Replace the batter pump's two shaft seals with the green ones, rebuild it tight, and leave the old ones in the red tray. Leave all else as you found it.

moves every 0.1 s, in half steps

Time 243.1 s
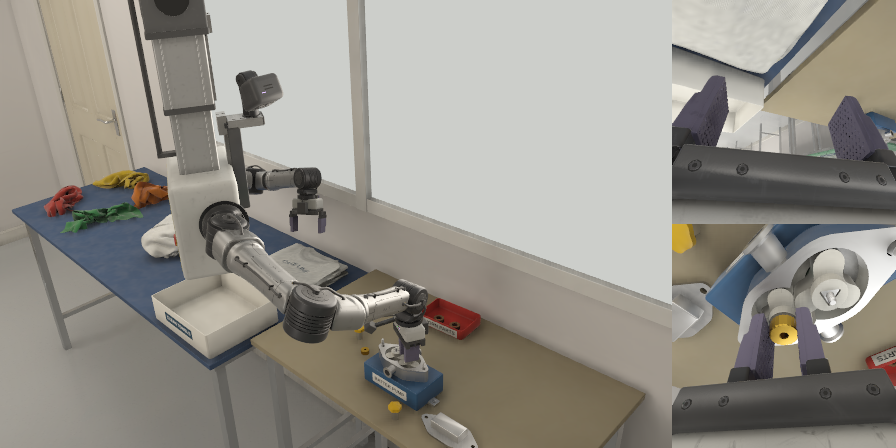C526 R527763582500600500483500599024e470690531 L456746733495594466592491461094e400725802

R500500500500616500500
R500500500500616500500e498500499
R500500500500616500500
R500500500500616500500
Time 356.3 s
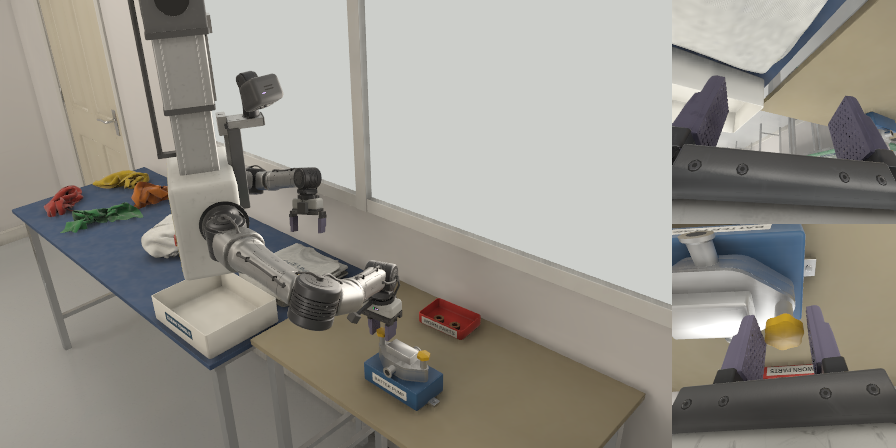C526 R511757599500600500422500562040e473684532 L456746733495594466592491461094e400725802

R500500500498374499500e503492500
R500500500500374500500
R500500500500374500500
R500500500500374500500
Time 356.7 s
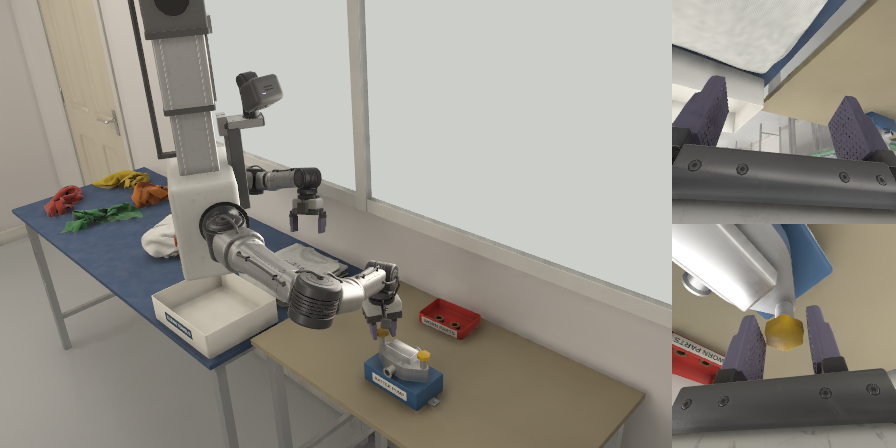C526 R511757599500600500406500467040e473684532 L456746733495594466592491461094e401725802

R500500500500376500500e505496504
R500500500500376500500
R500498500500374500500
R500500500500374500500e504494501
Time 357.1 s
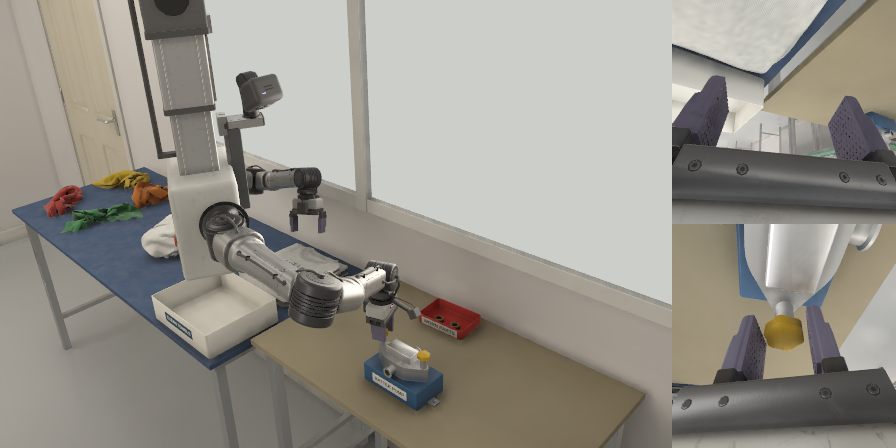C526 R511757599500600500466500406040e473683533 L456746733495594466592491461094e401725802

R500500500500374500500
R500500500500382500481
R500500500500424500500
R500500500500470500500
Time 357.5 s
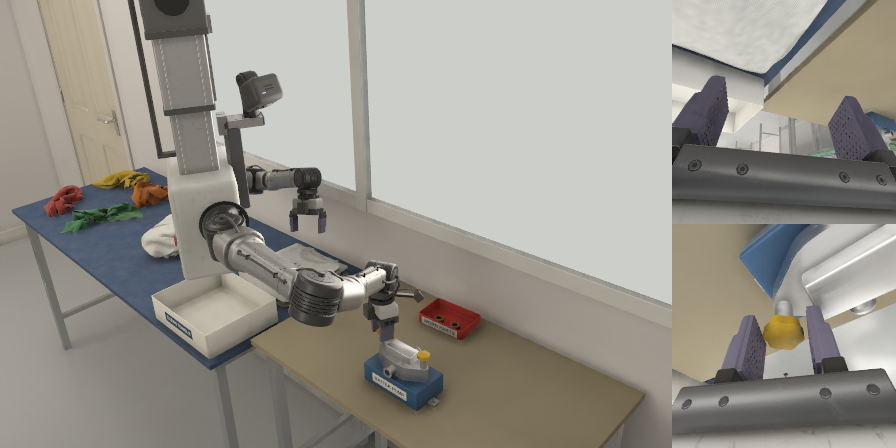C526 R511757599500600500540500408040e474682533 L456746733495594466592491461094e400725802

hold
hold
hold
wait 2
R500500500501544498500
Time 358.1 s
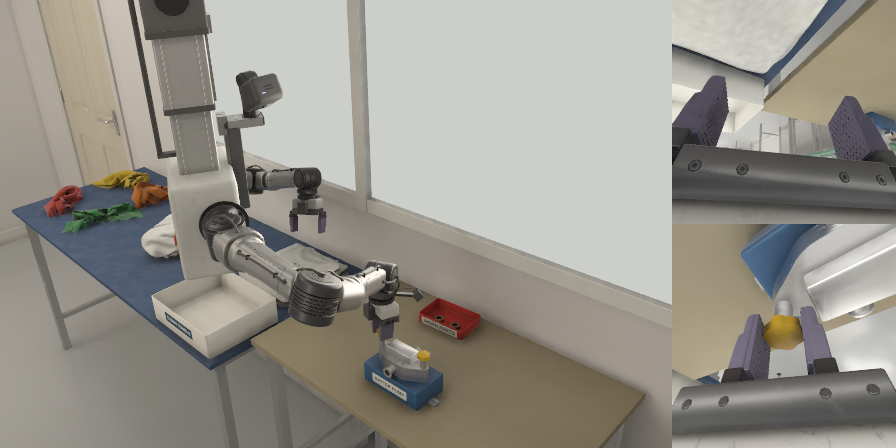C526 R511757599500600500542500409031e474682533 L456746733495594466592491461094e400724802

R500500500501590498500e500500500
R500500500500614500500
R500500500500616500500
R500500500500616500500
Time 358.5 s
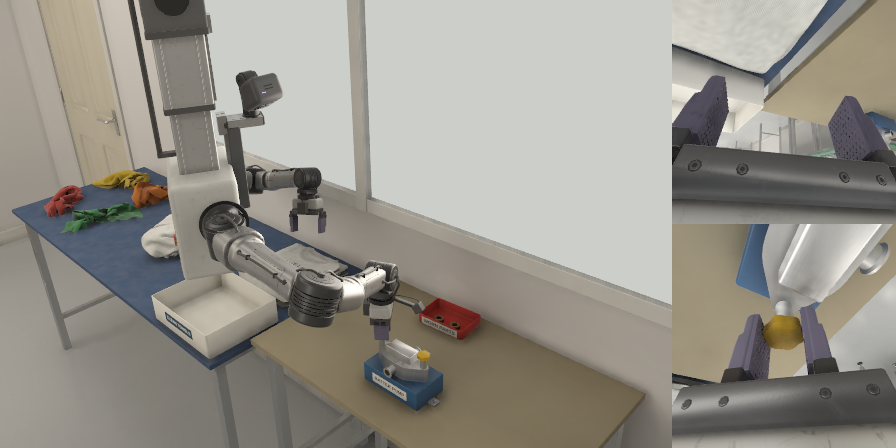C526 R511757599500600500473500404031e473683533 L456746733495594466592491461094e400724802

R500500500500616500500e501500498
R500500500500616500500
R500500500500616500500
R500500500500616500500
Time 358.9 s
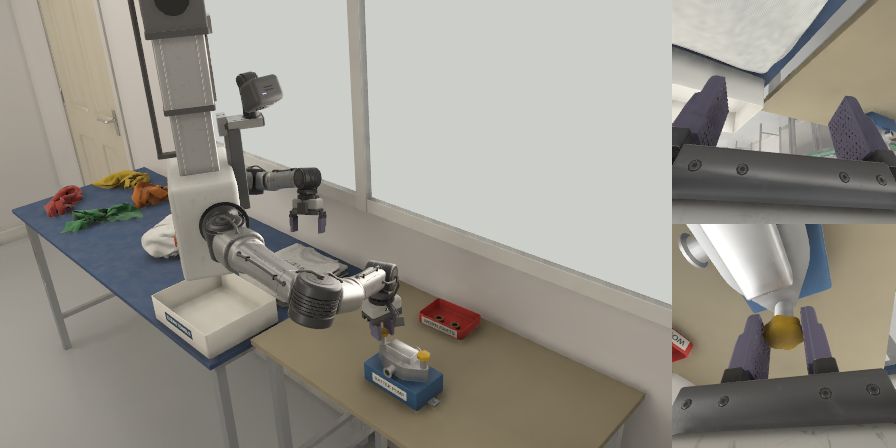C526 R511757599500600500411500454031e473684532 L456746733495594466592491461094e401725802

R500500500500616500500e500502500
R500500500500616500500
R500500500500618500500
R500500500500618500500e500502500
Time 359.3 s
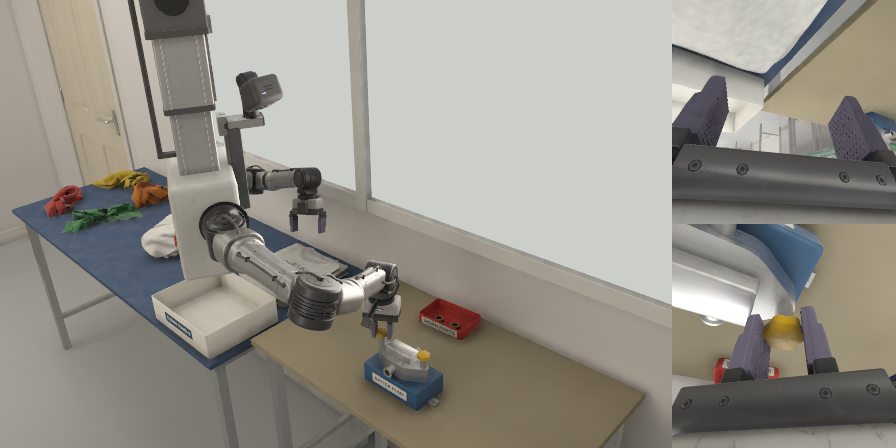C526 R511757599500600500406500535031e473685532 L456746733495594466592491461094e401725802

R500500500500616500500
R500500500500616500500
R500500500500616500500
R500500500500616500500e502500501
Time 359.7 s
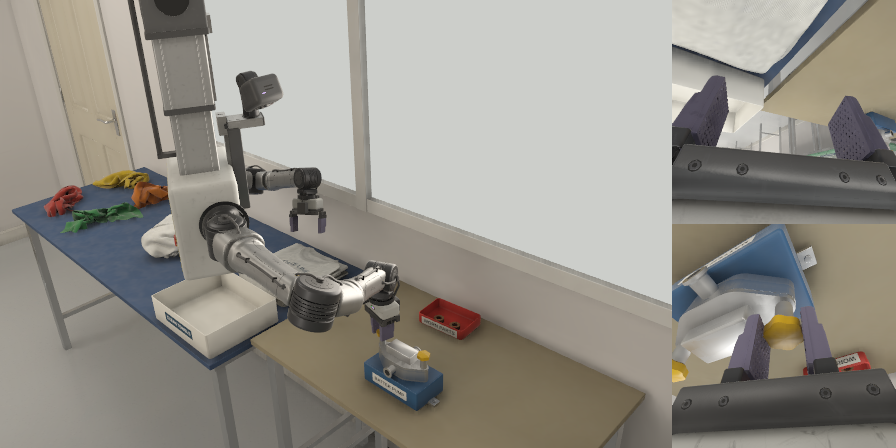C526 R511757599500600500462500592031e473685532 L456746733495594466592491461094e400725802

R500500500500616500500
R500500500500616500500
R500500500500616500500
R500500500500616500500e500502500
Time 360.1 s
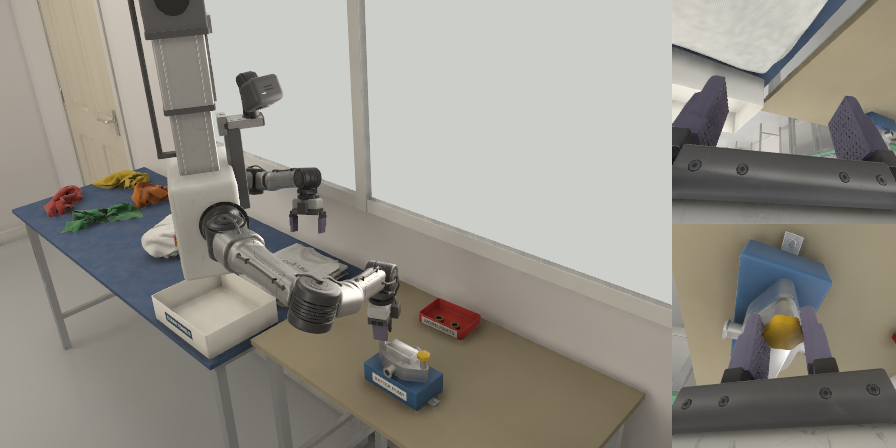C526 R511758599500600500541500591031e472686532 L456746733495594466592491461094e401725802

R500500500500616500500
R500500500500616500500
R500500500500616500500e500500500
R500500500500616500500
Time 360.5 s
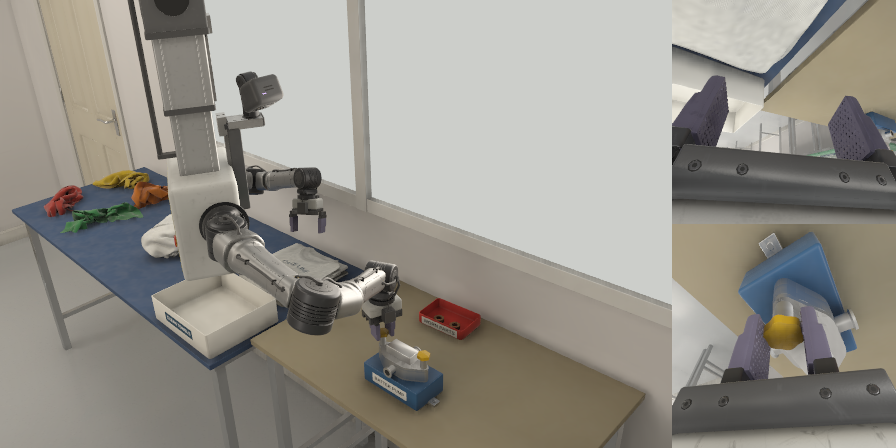C526 R511758599500600500595500532031e472686532 L456746733495594466592491461094e401725802

R500500500500608500510
R500500500500570500509
R500500500500530500500
hold
